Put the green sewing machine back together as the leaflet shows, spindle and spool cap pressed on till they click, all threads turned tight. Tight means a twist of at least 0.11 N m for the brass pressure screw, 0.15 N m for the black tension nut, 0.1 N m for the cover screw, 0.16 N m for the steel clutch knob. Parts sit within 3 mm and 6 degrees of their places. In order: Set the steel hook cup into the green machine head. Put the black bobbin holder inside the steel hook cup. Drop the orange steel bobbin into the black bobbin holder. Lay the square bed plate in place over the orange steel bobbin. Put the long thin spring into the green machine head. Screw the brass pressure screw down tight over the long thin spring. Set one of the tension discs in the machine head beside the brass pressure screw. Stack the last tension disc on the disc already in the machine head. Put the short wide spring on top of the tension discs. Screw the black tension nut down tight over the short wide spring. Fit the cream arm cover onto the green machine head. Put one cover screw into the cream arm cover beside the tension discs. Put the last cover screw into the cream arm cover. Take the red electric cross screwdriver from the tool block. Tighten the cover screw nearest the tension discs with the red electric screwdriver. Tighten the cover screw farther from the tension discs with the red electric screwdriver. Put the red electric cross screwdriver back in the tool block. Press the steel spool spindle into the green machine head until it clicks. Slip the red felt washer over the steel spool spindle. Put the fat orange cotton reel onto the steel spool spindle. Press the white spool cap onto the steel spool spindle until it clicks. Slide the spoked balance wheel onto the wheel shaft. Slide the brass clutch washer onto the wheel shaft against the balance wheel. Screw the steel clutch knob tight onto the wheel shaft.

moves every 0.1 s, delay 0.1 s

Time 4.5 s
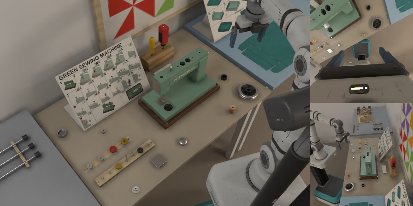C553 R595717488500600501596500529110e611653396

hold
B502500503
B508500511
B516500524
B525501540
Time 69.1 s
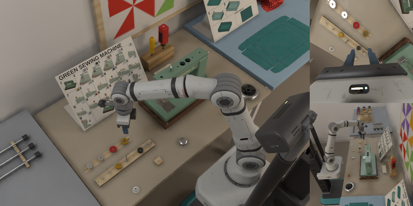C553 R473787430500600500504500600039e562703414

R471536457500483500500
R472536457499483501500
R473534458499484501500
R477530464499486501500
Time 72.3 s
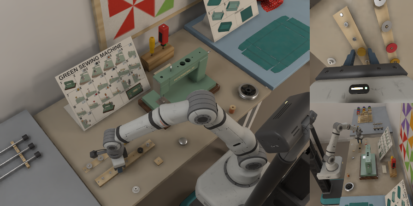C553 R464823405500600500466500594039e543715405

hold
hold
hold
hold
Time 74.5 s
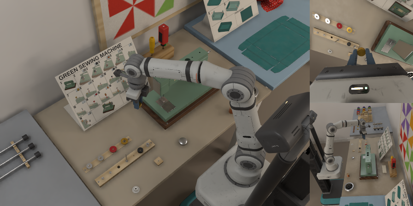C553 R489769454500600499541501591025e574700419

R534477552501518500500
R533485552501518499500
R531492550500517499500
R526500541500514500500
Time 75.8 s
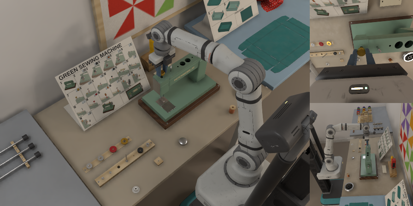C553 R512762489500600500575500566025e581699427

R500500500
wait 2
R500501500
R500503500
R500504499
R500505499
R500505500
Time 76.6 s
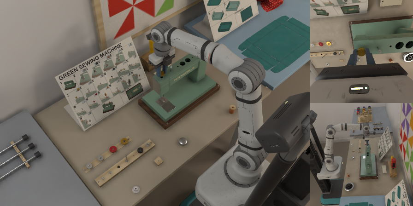C553 R512763489500600500575500566025e581699427

R500506500
R501505500
R501504500
R500502499
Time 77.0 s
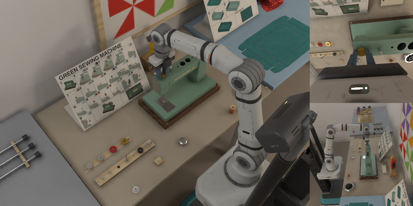C553 R512765489500600500576500566025e580699427

hold
hold
hold
R500501500500512500500
R500501500500526500500
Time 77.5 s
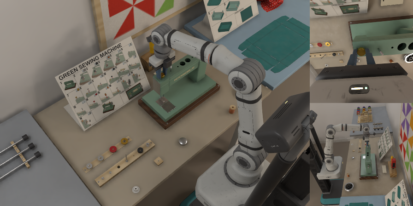C553 R512766489500600500575500566025e581699427

R500501500500540500500
R500501500500549500500
R500501500500555500500
R500501500500556499500
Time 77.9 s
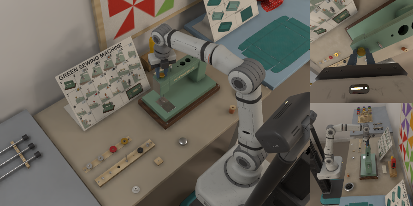C553 R512766489500600500598500522025e581699427

R500501500500556499500
R500501500500555499500
R501501500501555499500
R501501500501555499500
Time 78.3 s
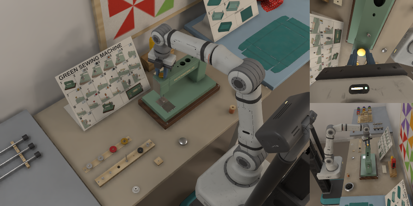C553 R512766489500600500585500447025e580699427

R501501500500556499500
R501501499500556500500
R501501499500555500500
R501501499500554499500
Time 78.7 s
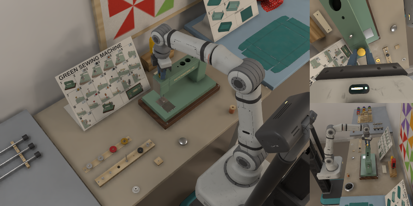C553 R512766489500600500524500403025e580699427

R501501499500549499500
R501501499500541499500
R501501499500525500500
R501501499500511500500
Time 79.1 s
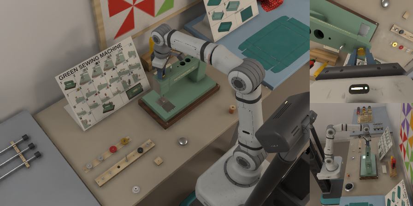C553 R512766489500600500457500410025e580699427

hold
hold
R500499500500500500500
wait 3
R501500499500500500510
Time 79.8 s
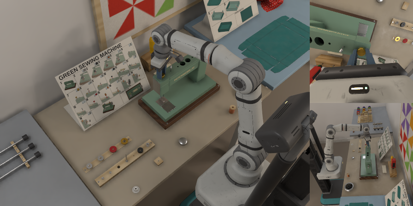C553 R512766489499600500448500414025e580699427

R501501499500498499500
R501501498500488499500
R500501499500476500500
R500500500499461500500
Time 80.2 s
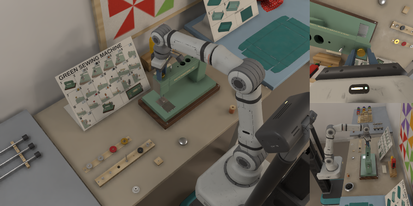C553 R512766489500600500458500409035e580699427

R500499500499449500500
R500500500500442500500
R500500500500441501500
R500500500499441501500
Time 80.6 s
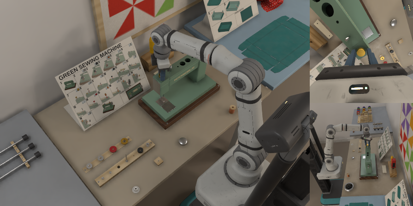C553 R512766489500600500527500404035e580699427

R500500501499441500500
R500500500500440500500
R500499499500440500500
R500500500500441500500
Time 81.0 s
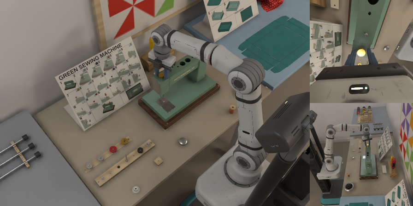C553 R512766489500600500590500455035e580699427

R500500500499441500500
R501500500499441500500
R501499500499441500500
R500500500500441501500
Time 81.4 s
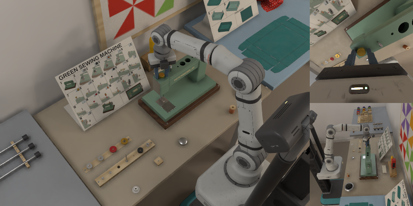C553 R512766489500600500593500536035e580699427

R500500500500440501500
R500500500500440500500
R500499500500441500500
R500500500500441500500
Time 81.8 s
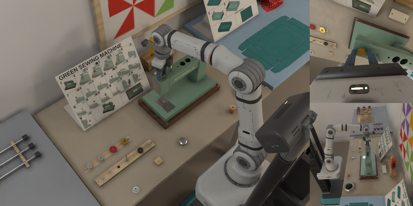C553 R512766489500600500536500593035e581699427

R500500500500441500500
R500500500500441500500
R500500500499441500500
R500500500499441500500
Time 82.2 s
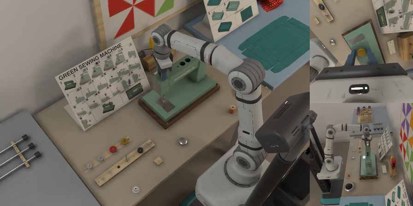C553 R512766489500600500456500590035e580699427

R500499500500441500500
R500500500500440501500
R501500499500440501500
R501500500500441500500
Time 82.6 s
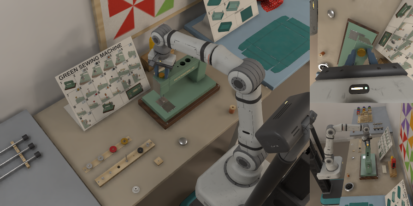C553 R512766489500600500404500527035e580699427

R500499500500442500500
R499499500499448500500
R500500500499458500500
R500500500500475500500
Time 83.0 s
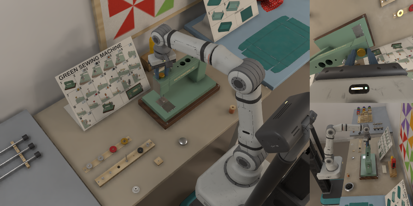C553 R512766489500600500412500453035e580699427

hold
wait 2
R500500500500500500465
R500500500500502500500
R500500500500513500500
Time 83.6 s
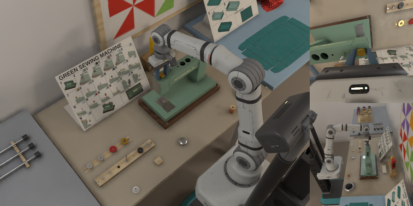C553 R512766489500600500419500441035e580699427

R500500500500526500500
R500500499500543500500
R500500499500555500500
R500500499500562500500
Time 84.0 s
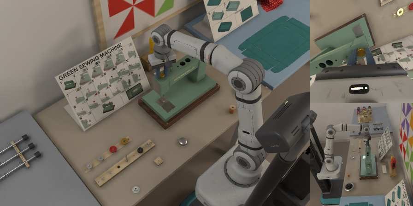C553 R512766489500600500404500471025e580699427

R500500499501564500500
R500500499501564499500
R500500499500564499500
R501500499500564500500
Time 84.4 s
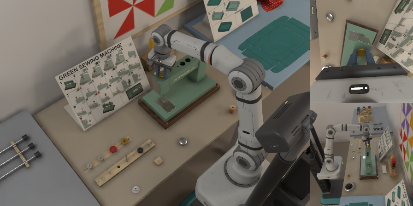C553 R512766489500600500416500555025e580699427

R501500499500564500500
R501500499500564500500
R501500499500564499500
R501500499500564499500
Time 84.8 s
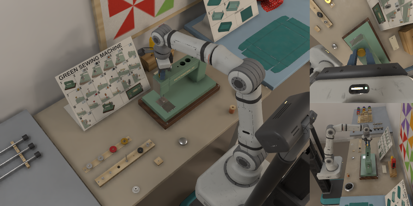C553 R512767489500600500491500600025e581699427

R501500499500564500500
R501500499500564500500
R501500499500564500500
R501500499500564499500
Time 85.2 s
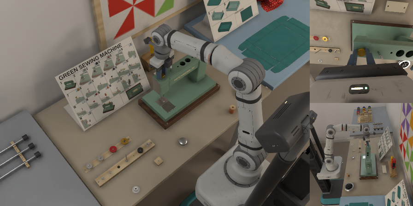C553 R512767489500600500572500569025e581699427

R501500498500564499500
R500500498500564499500
R500500498500564499500
R500500498500564499500
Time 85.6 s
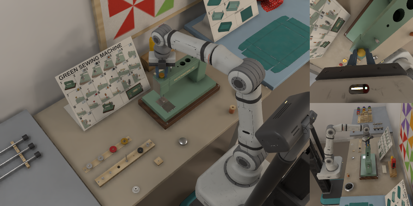C553 R512767489500600500599500487025e580699427

R500500498500564499500
R500500499500564499500
R500500499500564500500
R500500499500564500500
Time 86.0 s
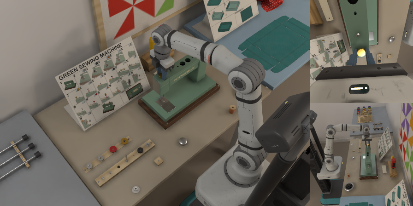C553 R512767489500600500552500415025e580699427

R500500499500563499500
R500500499500555499500
R500500499500544500500
R500500499500525500500
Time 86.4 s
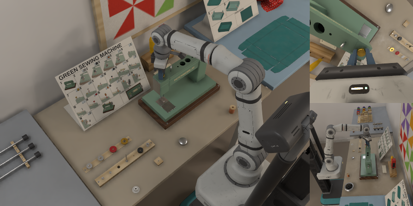C553 R512767489500600500470500405025e580699427

R500500499500510500500
hold
hold
R500500500500500500500
